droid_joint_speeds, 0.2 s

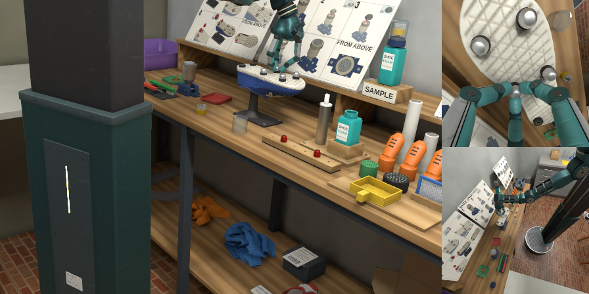R joints 4 45 50 -29 -86 -106, 617 -70 179, -3 17 -99, -20 97 17, 13, tips 0 -14 152, 13 7 152, -13 8 152. Torso joints 830. Base. Camera -752 -641 504, 81 44 -38, 50 -86 6

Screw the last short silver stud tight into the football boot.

[0.02, 0.37, -0.78, 0.05, -0.69, 2.01, 1.00, 0.000, 0.000, 0.000, 0.000, 0.000, 0.000, 0.000, 0.000, 0.000, 0.000, 0.000, 0.000, 0.00]
